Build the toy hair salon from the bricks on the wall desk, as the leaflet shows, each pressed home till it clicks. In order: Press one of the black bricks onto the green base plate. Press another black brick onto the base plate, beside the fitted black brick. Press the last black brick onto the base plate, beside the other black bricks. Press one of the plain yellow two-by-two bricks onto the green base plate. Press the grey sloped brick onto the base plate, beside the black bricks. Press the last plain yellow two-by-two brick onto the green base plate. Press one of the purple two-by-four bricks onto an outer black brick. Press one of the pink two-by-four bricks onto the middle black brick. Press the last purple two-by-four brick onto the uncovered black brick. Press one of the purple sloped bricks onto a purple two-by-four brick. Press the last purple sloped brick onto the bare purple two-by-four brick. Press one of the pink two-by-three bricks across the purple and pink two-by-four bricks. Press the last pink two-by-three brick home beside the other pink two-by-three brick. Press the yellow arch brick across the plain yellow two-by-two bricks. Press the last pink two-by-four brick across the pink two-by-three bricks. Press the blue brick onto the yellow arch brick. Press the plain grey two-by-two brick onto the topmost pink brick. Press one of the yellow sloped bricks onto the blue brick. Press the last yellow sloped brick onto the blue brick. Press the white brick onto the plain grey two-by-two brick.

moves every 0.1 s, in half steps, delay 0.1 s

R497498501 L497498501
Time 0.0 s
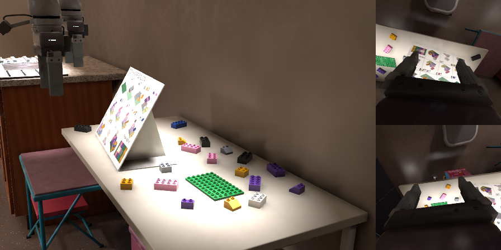C516 R420549482499600500451500587094e380435482 L410546571499600500452499587094e357444567

L491496504500496500500
L480494512499492497500
L465494522499484497500
L450492530500478500500
L442490537500474500500
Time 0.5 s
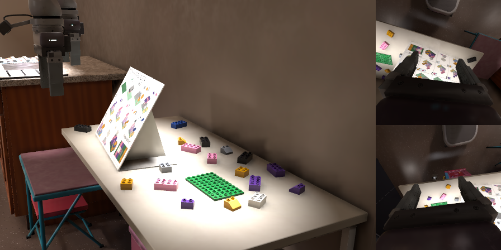C516 R420549482499600500451500587094e380435482 L405545574500600500444500583094e354442569

L436490543500472500500
L433490543500470500500
L433490543501468503500
L437490541501470503500
L441490538502472501500
